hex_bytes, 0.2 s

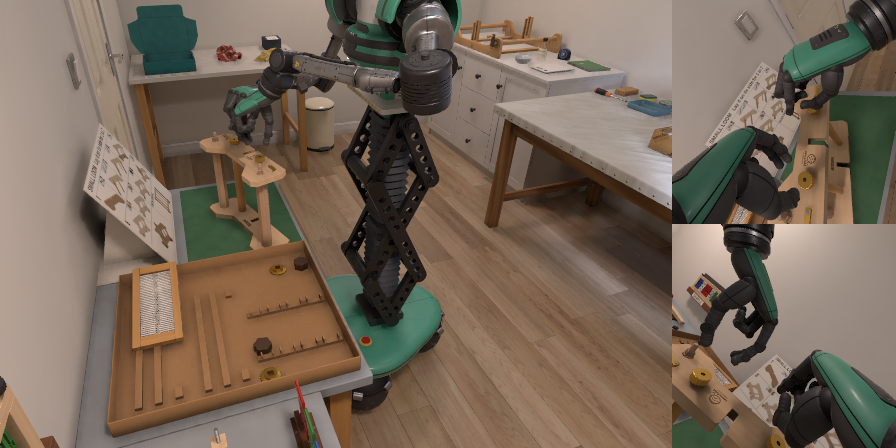R -265 456 1187, -39 79 -48, -49 -62 -62, 0, tips 20 41 101, 17 64 128, 5 45 91, -10 41 66, -22 39 59. L -198 454 1096, 2 100 -2, 96 -3 -29, 32, tips 15 -23 125, 24 -71 125, 7 -70 126, -10 -40 66, -21 -40 59. Base. Camera 750, 0 54 84, 100 0 0

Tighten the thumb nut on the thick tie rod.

80080080080080080017C7E363C83782C9067D481AA488E7800800800800800800800800800800800800AA4800800800800800800800800800800800800800800800800800800
